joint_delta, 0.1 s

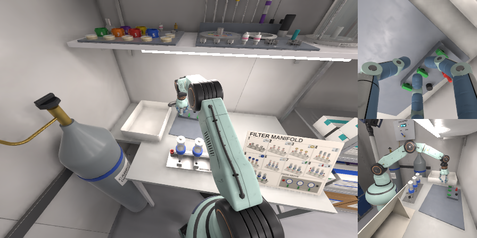R joints 15 52 61 -3 56 22, 648 -193 117, 9 -9 -99, 81 -57 12, 26, tips 0 -21 146, 19 11 146, -18 10 146. Torso joints 318. Base. Camera 41 170 724, 63 -35 -69, -48 -87 0

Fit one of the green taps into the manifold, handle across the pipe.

R497589357493538574500t500500500i499500500m500500500 B500500500
